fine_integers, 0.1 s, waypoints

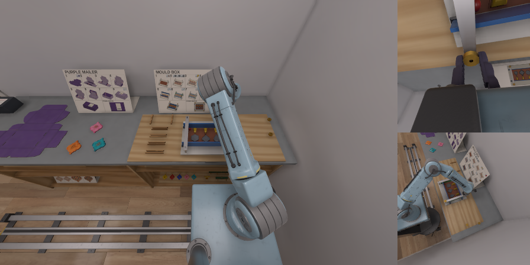R 620 1 93, 0 0 -100, -5 100 0, 25. Base. Head 0 54. Camera 13 184 740, 59 0 -81, 0 -100 0
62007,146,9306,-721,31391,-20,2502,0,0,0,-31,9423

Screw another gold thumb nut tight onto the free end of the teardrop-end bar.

61687,244,9210,3661,31190,-19,1537,-1,-30,0,-84,9414
